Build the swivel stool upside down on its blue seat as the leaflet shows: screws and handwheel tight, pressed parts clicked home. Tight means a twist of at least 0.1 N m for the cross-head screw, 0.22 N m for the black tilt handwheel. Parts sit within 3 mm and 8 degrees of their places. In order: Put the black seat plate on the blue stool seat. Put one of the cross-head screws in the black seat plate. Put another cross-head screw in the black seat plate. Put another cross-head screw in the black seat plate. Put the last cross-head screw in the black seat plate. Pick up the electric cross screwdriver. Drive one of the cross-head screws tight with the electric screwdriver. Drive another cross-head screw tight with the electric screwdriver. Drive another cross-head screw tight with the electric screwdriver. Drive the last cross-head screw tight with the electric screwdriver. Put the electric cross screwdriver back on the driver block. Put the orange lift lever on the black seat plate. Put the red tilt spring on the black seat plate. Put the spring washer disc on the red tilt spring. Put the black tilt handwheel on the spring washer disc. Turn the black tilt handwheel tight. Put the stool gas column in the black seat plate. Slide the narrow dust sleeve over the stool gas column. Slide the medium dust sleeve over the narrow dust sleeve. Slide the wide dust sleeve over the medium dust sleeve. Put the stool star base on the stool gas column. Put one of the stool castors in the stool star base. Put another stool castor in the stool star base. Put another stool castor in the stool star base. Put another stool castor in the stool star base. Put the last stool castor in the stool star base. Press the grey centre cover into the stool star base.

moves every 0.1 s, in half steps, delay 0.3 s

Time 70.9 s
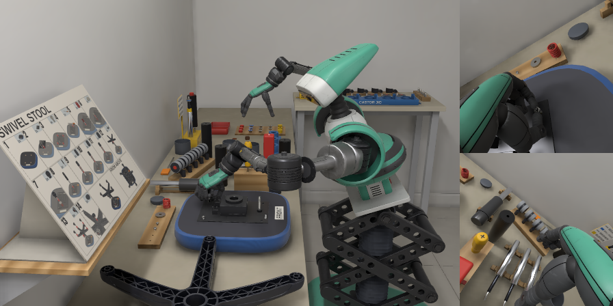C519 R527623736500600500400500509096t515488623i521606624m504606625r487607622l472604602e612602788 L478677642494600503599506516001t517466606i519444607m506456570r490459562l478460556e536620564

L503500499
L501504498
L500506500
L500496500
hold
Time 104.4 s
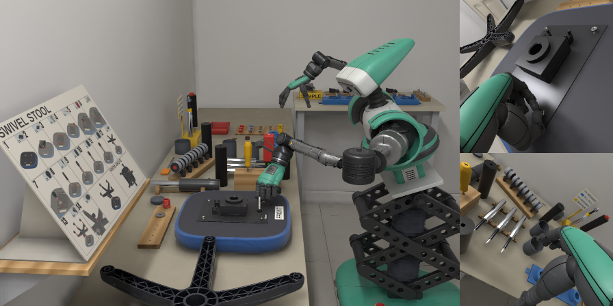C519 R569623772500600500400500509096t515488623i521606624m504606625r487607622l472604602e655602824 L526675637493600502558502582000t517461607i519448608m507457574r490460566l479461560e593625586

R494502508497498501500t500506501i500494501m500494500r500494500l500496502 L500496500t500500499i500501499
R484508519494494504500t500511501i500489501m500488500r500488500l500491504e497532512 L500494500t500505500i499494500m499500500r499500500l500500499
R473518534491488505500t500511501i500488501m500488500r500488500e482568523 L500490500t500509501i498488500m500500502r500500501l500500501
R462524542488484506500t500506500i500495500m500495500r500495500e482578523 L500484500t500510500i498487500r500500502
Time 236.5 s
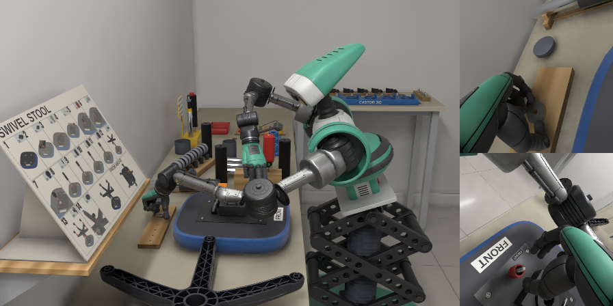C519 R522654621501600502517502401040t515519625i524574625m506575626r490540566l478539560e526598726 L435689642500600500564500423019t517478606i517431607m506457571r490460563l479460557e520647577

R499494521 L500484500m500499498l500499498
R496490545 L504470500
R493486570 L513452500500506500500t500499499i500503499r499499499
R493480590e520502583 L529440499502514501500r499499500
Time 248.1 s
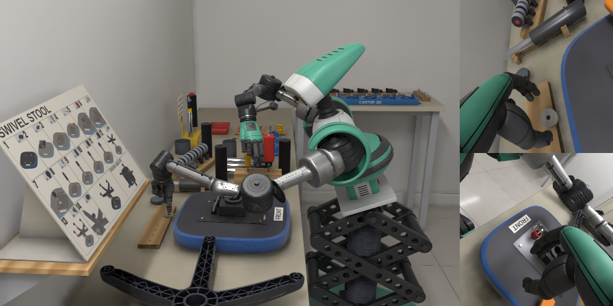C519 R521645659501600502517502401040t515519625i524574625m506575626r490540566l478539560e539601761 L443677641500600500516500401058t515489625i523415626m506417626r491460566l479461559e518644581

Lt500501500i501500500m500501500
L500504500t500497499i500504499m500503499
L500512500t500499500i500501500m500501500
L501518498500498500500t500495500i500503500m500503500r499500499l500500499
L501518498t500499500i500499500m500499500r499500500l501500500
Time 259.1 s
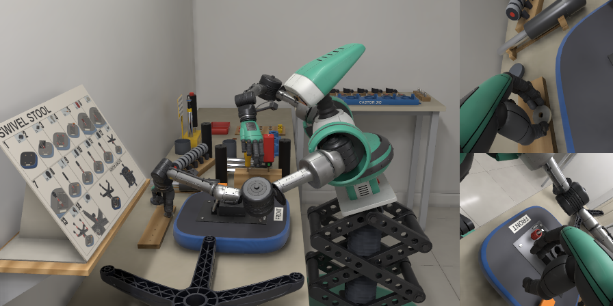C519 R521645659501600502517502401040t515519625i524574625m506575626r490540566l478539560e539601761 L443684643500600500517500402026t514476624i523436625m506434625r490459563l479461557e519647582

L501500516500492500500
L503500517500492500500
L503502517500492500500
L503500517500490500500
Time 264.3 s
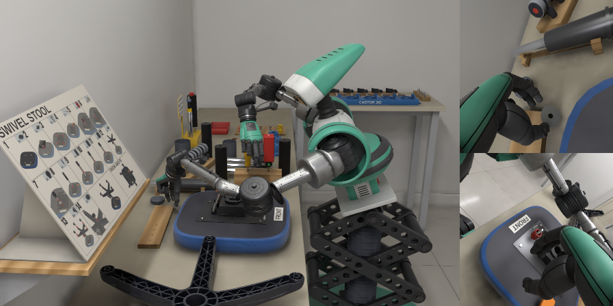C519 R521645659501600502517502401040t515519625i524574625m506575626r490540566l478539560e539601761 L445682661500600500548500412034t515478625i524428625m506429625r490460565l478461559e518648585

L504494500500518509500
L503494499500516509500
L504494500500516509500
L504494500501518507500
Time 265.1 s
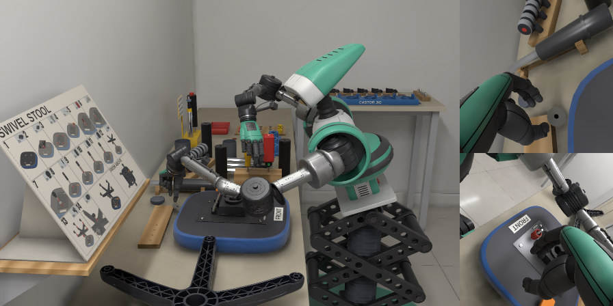C519 R521645659501600502517502401040t515519625i524574625m506575626r490540566l478539560e539601761 L446678661489599502527505404034t515478625i524428625m506429625r490460566l479461560e518648583

L504494500500516509500
L503494499501516507500
L503494499499514506500
L503496499500508504500
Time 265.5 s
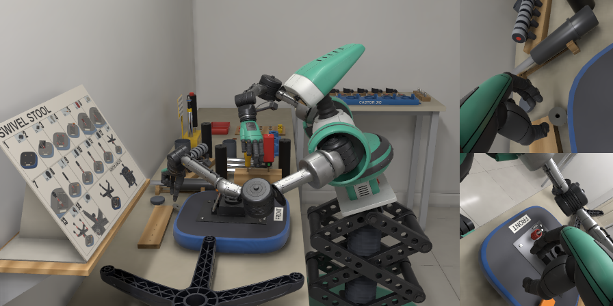C519 R521645659501600502517502401040t515519625i524574625m506575626r490540566l478539560e539601761 L447677661482598503515506401034t515478625i524428625m506429625r490460566l479461560e519648582

hold
hold
hold
Lt500502500i500498500
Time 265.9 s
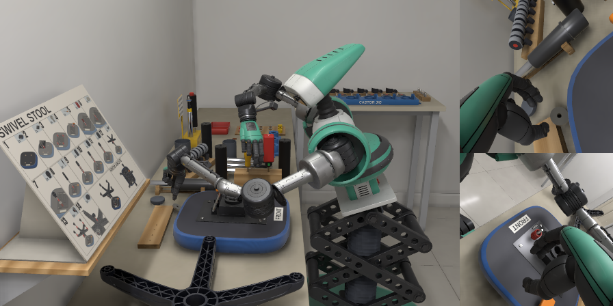C519 R521645659501600502517502401040t515519625i524574625m506575626r490540566l478539560e539601761 L447676661478598505506507400034t515478625i524428625m506429625r490460566l479461560e519648582

Lt500509501i499490502m499508496
Lt500520501i496478501m499524477
Lt500529499i495471499m500526462
Lt500526498i494476497m501517460
Li495487497m501506475
Lm500502489
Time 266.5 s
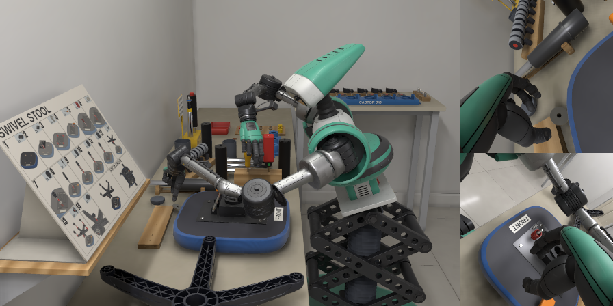C519 R521645659501600502517502401040t515519625i524574625m506575626r490540566l478539560e539601761 L447676661479598505506507400046t515491626i522413627m505446612r490460566l479461560e519649582

Lm500501494
Lm500500495
Lt500491501i499505501
L502500501500502500500t500485501i499511501
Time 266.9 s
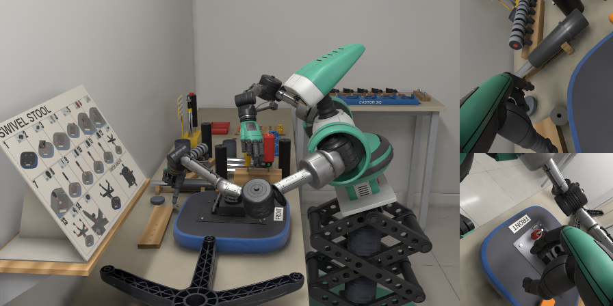C519 R521645659501600502517502401040t515519625i524574625m506575626r490540566l478539560e539601761 L447676661479598505506507400070t515511623i516395624m506457579r490460566l479461560e519649582

Lt500485501i499511501
L500502500t500487500i500512500
Lt500487500i500513500
Lt500493500i500513500
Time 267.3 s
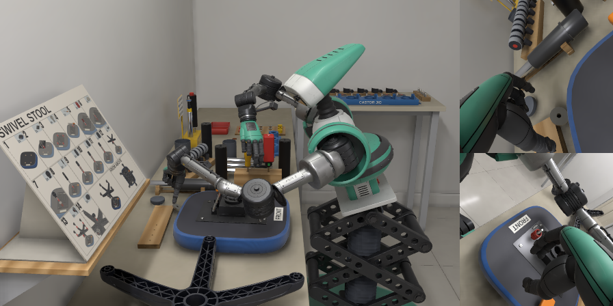C519 R521645659501600502517502401040t515519625i524574625m506575626r490540566l478539560e539601761 L447676661479598505506507400056t515501624i515403625m506457574r490460566l479461560e519649582

L500500500t500493500i500506500
Li500505500
L502502501t500498500m500500499r500500499l500500499
L502506501t500501500m501500500r499500500l500501500
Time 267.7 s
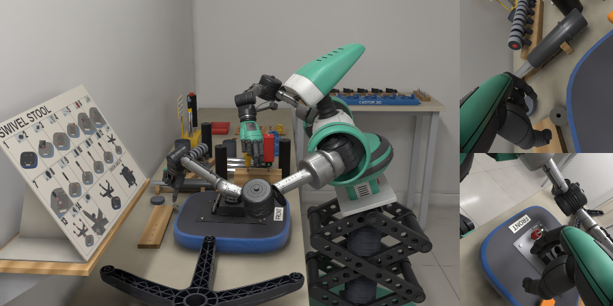C519 R521645659501600502517502401040t515519625i524574625m506575626r490540566l478539560e539601761 L447676661479598505506507400036t515488624i515418625m506457574r490460566l479461560e519649582

L500508500t500499500i500502500l500501500
L500508500t500498500i500503500m500500499r500500499l500500499
L502508501t500499500i500502500m499500500r501500500l500499500
L502508501i500499500
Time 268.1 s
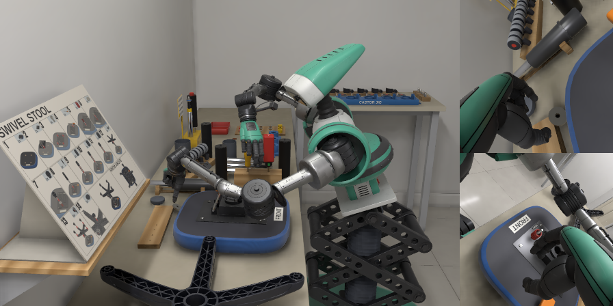C519 R521645659501600502517502401040t515519625i524574625m506575626r490540566l478539560e539601761 L447677661479598505506507400032t515486624i515421625m506457574r490460566l479461559e519649582

L501508498m500500501r500500501l500500501
L501508498i500499500
L500506500
L500506500
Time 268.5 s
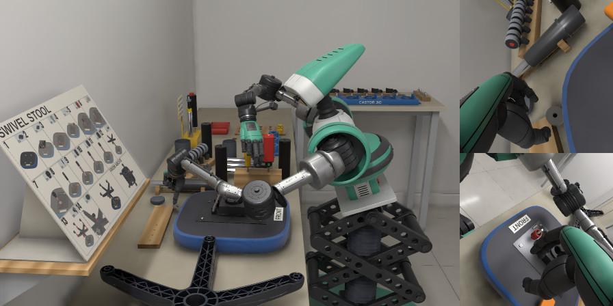C519 R521645659501600502517502401040t515519625i524574625m506575626r490540566l478539560e539601761 L447679661479598505506507400030t515485624i515422625m506457574r491460566l479461559e519650582

L500506500
hold
hold
hold
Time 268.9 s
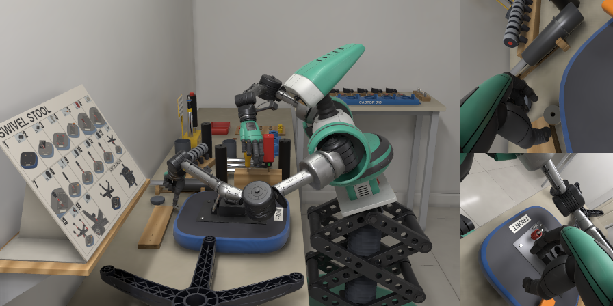C519 R521645659501600502517502401040t515519625i524574625m506575626r490540566l478539560e539601761 L447681661479598506505507400031t515485624i515422625m506457574r490460566l478461560e520651582

L502502501497502496500
L504504500494506495500
L506506501494508495500
L504506502495506493500
L504508502493506492500
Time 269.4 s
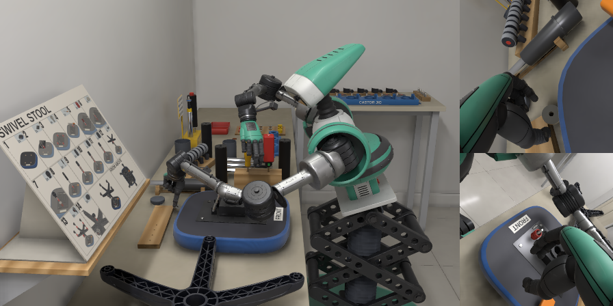C519 R521645659501600502517502401040t515519625i524574625m506575626r490540566l478539560e539601761 L448682661480598504504505400031t515485624i515422625m506457574r490460566l478461560e519651583

L505508503492508494500
L504510500494506495500
L503514499495504496500
L502518501
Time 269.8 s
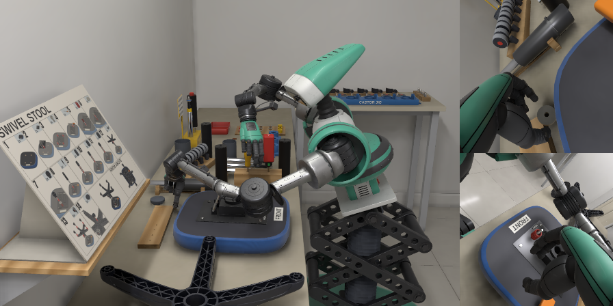C519 R521645659501600502517502401040t515519625i524574625m506575626r490540566l478539560e539601761 L449683661485599500499500400031t515485624i515422625m506457574r490460566l478461560e518649586

L502518501
L500512500
L501504498
hold
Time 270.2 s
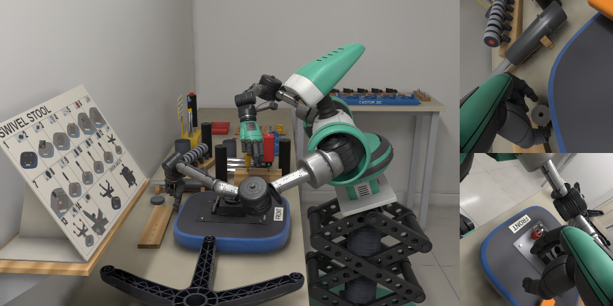C519 R521645659501600502517502401040t515519625i524574625m506575626r490540566l478539560e539601761 L449687661488599498496497400031t515485624i515422625m506457574r490460566l478461560e517649588

hold
Lt500497500i500503500
Lt500495500i500505500
hold
Lt500495500i500505500
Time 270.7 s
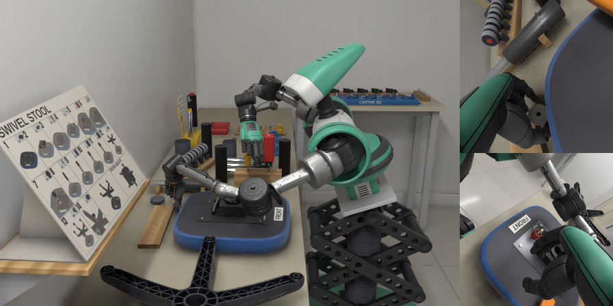C519 R521645659501600502517502401040t515519625i524574625m506575626r490540566l478539560e539601761 L449688661488599498497497400031t515485624i515422625m506457574r490460566l478461560e517650588

Lt500496500i500505500
Lt500496500
Lt500496500i500505500
Lt500496500i500505500
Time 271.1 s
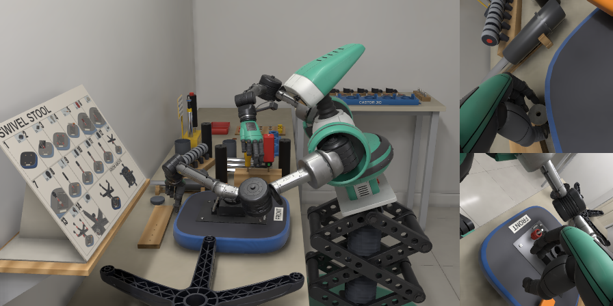C519 R521645659501600502517502401040t515519625i524574625m506575626r490540566l478539560e539601761 L449688661488599498497497400023t515480624i515427625m506457574r490460566l478461560e517650588

Lt500498499i500503499
Lt501493498i501507498m500500498r500500498l501500498
Lt501488497i502511497m500500497r500500497
Lt501487497i501511497m500500497l501500497
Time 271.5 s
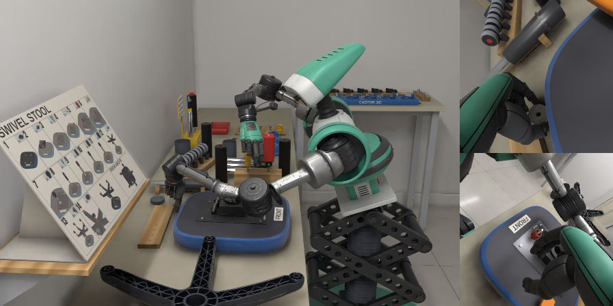C519 R521645659501600502517502401040t515519625i524574625m506575626r490540566l478539560e539601761 L449688661488599498497497400019t515477625i515430626m506457574r490460566l478461560e517650588

Li501512497m500500497r500500497l501500497
Lm500500497r500500497
Lt500493499i501507499m500500497r500500497l500500498
Lt500496500i501504500m500500497r500500497l500500498
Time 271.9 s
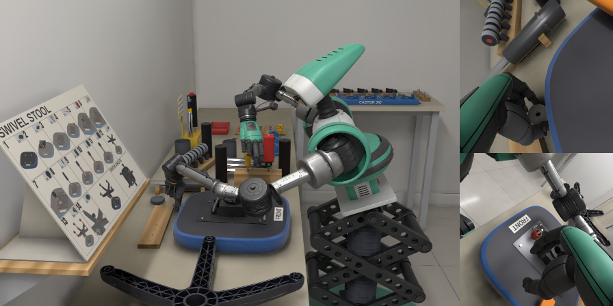C519 R521645659501600502517502401040t515519625i524574625m506575626r490540566l478539560e539601761 L449688661488599498497497400017t515476624i515432625m506457571r490460563l479461557e517650588

Lm500500497l500500498
Lm500500497r500499498l500499498
Lt500493499i500507499m500499498
Lt500495499i500505499
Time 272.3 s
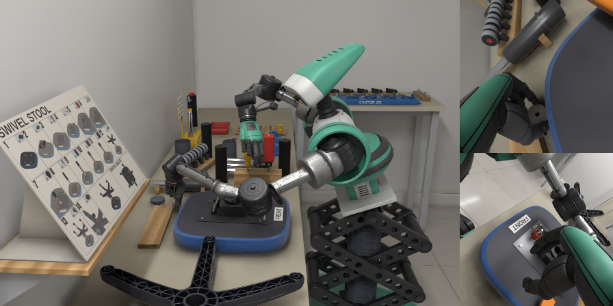C519 R521645659501600502517502401040t515519625i524574625m506575626r490540566l478539560e539601761 L449688661488599498497497400017t515476624i515432625m506456568r491460560l479461554e517650588

L499498502t500498500i500502500m500500501l500500501
L497498501503500499500t500501500i500499500r500501501l500501501e498492499
L496498500504500500500t500502500i500498500
L496496498504500500500t500502500i500498500
